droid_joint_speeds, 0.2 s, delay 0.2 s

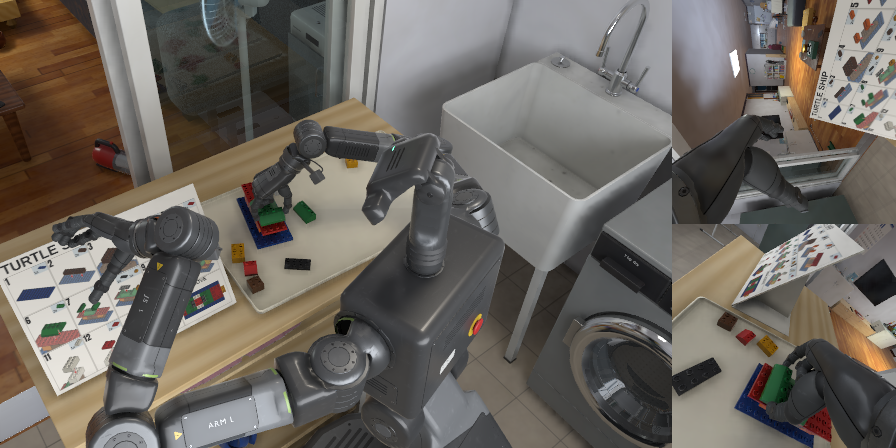R joints 66 47 -57 102 80 -69 -12, 497 -149 91, 2 -1 -100, 51 86 0, 39, tips 15 10 124, 15 83 126, 6 45 63, -10 43 56, -22 42 51. L joints 98 63 -45 126 52 -110 1, 425 371 412, 37 69 -63, -92 36 -15, 96, tips 15 12 123, 21 -106 124, 4 -106 125, -13 -107 122, -28 -104 102. Torso joints 276. Base. Camera -268 670 1201, 40 -57 -72, -80 -60 4

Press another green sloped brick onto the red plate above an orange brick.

[-0.02, 0.01, 0.00, 0.00, -0.01, 0.02, -0.02, 0.76, 0.000, 0.000, 0.000, 0.000, 0.000, 0.000, 0.000, 0.000, 0.000, 0.000, 0.000, 0.000, 0.000, 0.000, 0.000, 0.00, 0.00, 0.00, 0.00, 0.00, 0.00, 0.00, 0.00, 0.000, 0.000, 0.000, 0.000, 0.000, 0.000, 0.000, 0.000, 0.000, 0.000, 0.000, 0.000, 0.000, 0.000, 0.000, 0.000, 0.000, 0.000, 0.00]
